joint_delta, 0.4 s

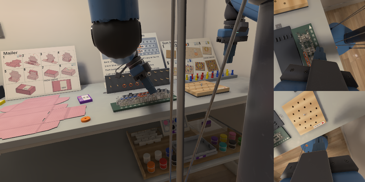R joints -5 -2 119 -1 -109 5, 435 -187 163, 14 0 -99, 0 -100 0, 2. L joints 5 -2 96 29 -101 -103, 400 137 62, -10 -48 -87, -98 20 0, 1. Torso joints 755. Base. Camera -223 172 250, 96 4 -28, 2 -100 -8

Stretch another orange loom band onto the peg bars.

R500500500500500500504 L503510497500493501504 B500500500
